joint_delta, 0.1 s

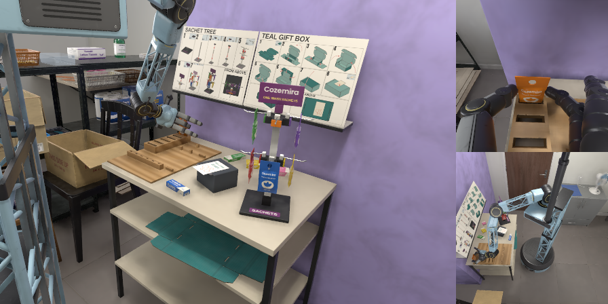R joints -48 95 29 77 30 -64 56, 503 729 96, 75 43 -51, 49 -87 0, 53, tips 0 -40 176, 30 106 171, 0 36 178, -30 105 171. Torso joints 830. Base. Camera 111 -694 552, 39 84 -37, 92 -39 7

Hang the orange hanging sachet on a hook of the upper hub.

R508479502532502490502485t500506499i500497502m500492499r500494503 B500500500
